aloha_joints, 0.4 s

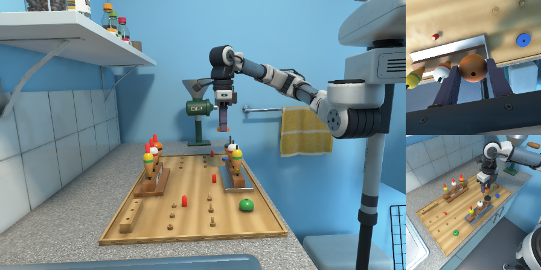R joints 73 104 -66 121 -66 102 -139, 607 -59 165, 1 0 -100, 22 -98 1, 40. Torso joints 626. Base. Camera 494 776 299, 21 -96 -19, -98 -21 -3
[1.268, 1.812, -1.154, 2.107, -1.150, 1.787, -2.426, 0.36, 0.626, 0.000, 0.000, 0.000]

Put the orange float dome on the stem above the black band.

[1.271, 1.806, -1.154, 2.122, -1.152, 1.784, -2.425, 0.27, 0.626, 0.000, 0.000, 0.000]
